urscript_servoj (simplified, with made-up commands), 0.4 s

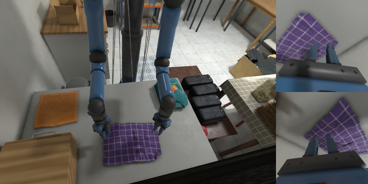R joints -11 30 62 7 -75 -57, 662 -80 97, 27 16 -95, -89 41 -18, 29. L joints 3 17 82 4 -81 -50, 611 228 97, 31 -5 -95, 70 69 19, 29. Torso joints 747. Base. Camera 921 42 900, -59 5 -81, -6 99 10
right: servoj([-0.1871, 0.5186, 1.0877, 0.1156, -1.3043, -0.9938])
right: rq_move(176)
left: servoj([0.0500, 0.3044, 1.4251, 0.0663, -1.4210, -0.8649])
left: rq_move(175)
set_torso([0.747])
set_base([0.000, 0.000, 0.0000])

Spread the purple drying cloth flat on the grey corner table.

right: servoj([-0.1988, 0.4779, 1.1342, 0.0807, -1.4084, -1.2479])
right: rq_move(184)
left: servoj([0.0292, 0.2688, 1.4551, 0.0392, -1.5093, -1.1235])
left: rq_move(183)
set_base([0.000, 0.000, 0.0002])
